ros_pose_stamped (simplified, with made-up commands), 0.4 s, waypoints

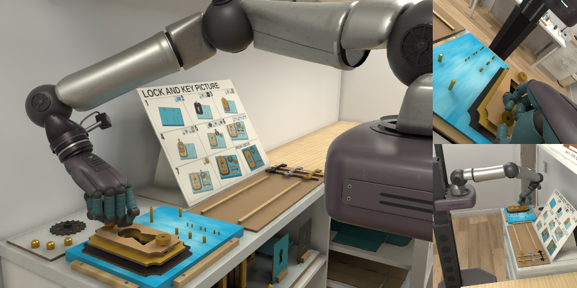R 529 117 48, 1 -1 -100, -100 -8 -1, 12, tips 17 27 107, 17 66 108, 6 43 74, -10 40 66, -21 40 59. Base. Camera 7 582 346, 53 -82 -22, -84 -55 0
pose: {position: {x: 0.5286, y: 0.1168, z: 0.0475}, orientation: {x: 0.736, y: -0.677, z: 0.005, w: 0.001}}
gripper: {position: 0.0124}
thumb: {thumb_x: 0.0175, thumb_y: 0.0272, thumb_z: 0.1068}
index: {index_x: 0.0174, index_y: 0.0657, index_z: 0.1077}
middle: {middle_x: 0.0063, middle_y: 0.0435, middle_z: 0.0740}
ring: {ring_x: -0.0099, ring_y: 0.0405, ring_z: 0.0661}
little: {little_x: -0.0212, little_y: 0.0396, little_z: 0.0594}
base: {forward: 0.0000, left: 0.0000, turn_left: 0.000}

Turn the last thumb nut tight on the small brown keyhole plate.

pose: {position: {x: 0.5277, y: 0.1184, z: 0.0484}, orientation: {x: 0.808, y: -0.590, z: 0.001, w: 0.000}}
gripper: {position: 0.0104}
thumb: {thumb_x: 0.0168, thumb_y: 0.0283, thumb_z: 0.1059}
index: {index_x: 0.0176, index_y: 0.0627, index_z: 0.1070}
middle: {middle_x: 0.0063, middle_y: 0.0435, middle_z: 0.0741}
ring: {ring_x: -0.0099, ring_y: 0.0405, ring_z: 0.0656}
little: {little_x: -0.0218, little_y: 0.0397, little_z: 0.0588}
base: {forward: -0.0001, left: 0.0000, turn_left: 0.000}
